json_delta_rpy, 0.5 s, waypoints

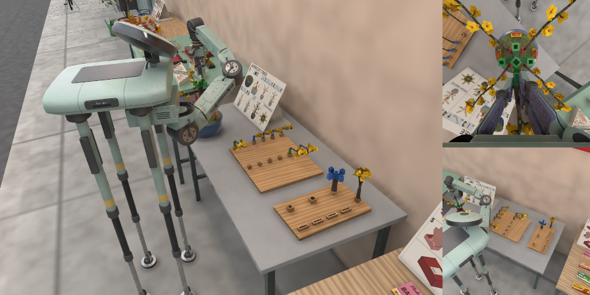R 328 495 369, 1 0 -100, -86 51 -1, 11. Base. Camera 372 -1325 1070, 1 83 -56, 99 -7 -8

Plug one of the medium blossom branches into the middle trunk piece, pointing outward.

{"arm": {"position": {"x": 0.8, "y": 0.6, "z": -19.1}, "rotation": {"roll": -0.1, "pitch": -0.7, "yaw": -0.5}, "grip": 0.00}, "base": {"forward": 0.0, "left": 0.1, "turn_left": 0.0}}
